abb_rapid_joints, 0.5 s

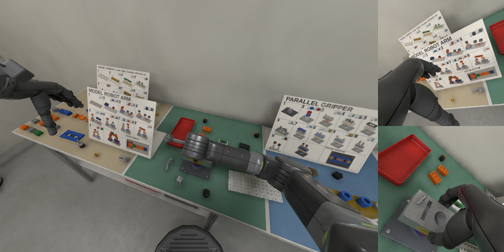R joints 51 18 -71 113 18 -112 89, 415 -40 949, 0 -1 -100, 94 -33 0, 52, tips 15 11 125, 23 78 126, 7 78 126, -11 42 56, -22 41 51. L joints 82 84 -49 124 84 -89 39, 371 361 1210, 0 0 -100, -100 0 0, 96, tips 15 12 123, 21 -106 124, 4 -106 125, -13 -107 122, -28 -104 102. Torso joints 374. Base. Head 0 45. Camera 74 3 1469, 71 0 -71, 0 -100 0
T_ROB_R: MoveAbsJ [51.5,18.1,-70.6,113.4,18.1,-112.3,89.0], vmax, fine, tool0;
T_ROB_R: g_MoveTo 51.8;
T_ROB_R: Set_thumb [14.9,11.5,124.6];
T_ROB_R: Set_index [23.5,78.3,125.5];
T_ROB_R: Set_middle [7.0,78.3,125.6];
T_ROB_R: Set_ring [-10.5,42.4,56.2];
T_ROB_R: Set_little [-21.9,41.5,50.7];
T_ROB_L: MoveAbsJ [81.9,83.6,-49.0,124.0,83.9,-89.2,38.7], vmax, fine, tool0;
T_ROB_L: g_MoveTo 96.0;
T_ROB_L: Set_thumb [15.1,12.0,123.1];
T_ROB_L: Set_index [21.1,-105.7,124.2];
T_ROB_L: Set_middle [4.0,-106.2,125.3];
T_ROB_L: Set_ring [-12.5,-106.9,121.5];
T_ROB_L: Set_little [-28.1,-104.4,102.2];
Set_torso [374.4];
Set_base [0.0,0.0,0.0];
Set_head [0.1,44.9];

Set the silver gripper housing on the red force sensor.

T_ROB_R: MoveAbsJ [51.0,18.2,-70.9,113.1,17.6,-111.8,89.1], vmax, fine, tool0;
T_ROB_R: g_MoveTo 37.3;
T_ROB_R: Set_thumb [17.6,48.5,115.4];
T_ROB_R: Set_index [21.7,59.8,122.1];
T_ROB_R: Set_middle [6.2,58.8,120.0];
T_ROB_R: Set_ring [-10.8,42.6,56.1];
T_ROB_R: Set_little [-21.2,40.7,51.1];
Set_base [0.0,0.2,0.0];
Set_head [0.0,44.9];
